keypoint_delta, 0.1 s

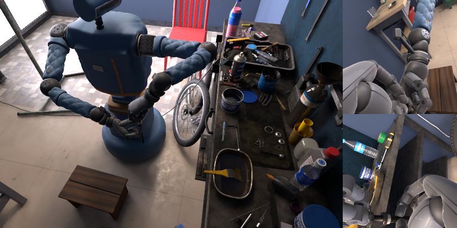R -136 793 592, 97 -3 23, 22 44 -87, 0, tips 16 37 107, 24 52 109, 6 45 63, -14 43 56. L -141 726 592, 0 100 0, 95 0 32, 0, tips 17 -43 121, 24 -56 123, 6 -52 121, -13 -41 57. Camera 876, 0 76 65, 100 0 0

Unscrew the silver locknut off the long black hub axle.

R500498499501501501501501501t507514495i499480481m500500500r500500500 L499503501497499505503500494t501498500i500502500m500499501r500500499
